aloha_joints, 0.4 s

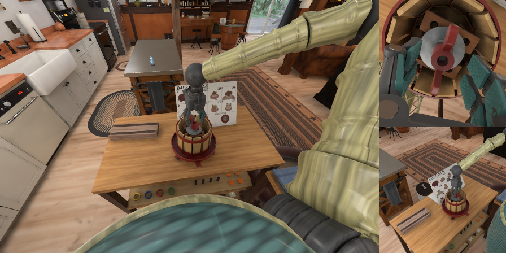R joints 139 46 40 127 -69 -64 62, 584 -214 241, 1 0 -100, -1 -100 0, 64. Torso joints 676. Base. Camera 127 -28 705, 65 -23 -72, -33 -94 0
[2.425, 0.803, 0.699, 2.209, -1.208, -1.116, 1.077, 0.58, 0.676, 0.000, 0.000, 0.000]

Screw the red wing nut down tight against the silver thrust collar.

[2.584, 0.874, 0.736, 2.308, -1.103, -1.229, 1.096, 0.58, 0.677, 0.000, 0.000, 0.000]
